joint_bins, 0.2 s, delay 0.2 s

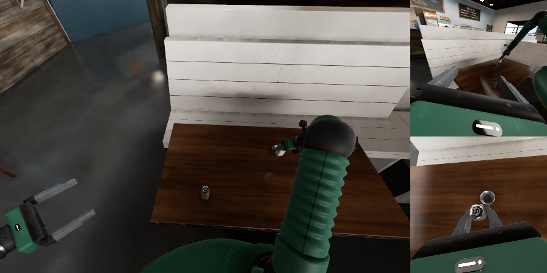R joints 30 45 -19 94 61 34 94, 520 -537 145, 46 -3 -89, -10 -100 -1, 39. L joints 73 27 17 121 58 89 23, 386 290 356, 51 -84 -19, -86 -49 -15, 110. Torso joints 643. Base. Head -15 50. Camera 108 -20 866, 62 -16 -77, -25 -97 0

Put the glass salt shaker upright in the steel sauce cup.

130 132 128 123 129 128 130 80 128 128 128 128 128 128 128 255 128 128 128 128 128 128
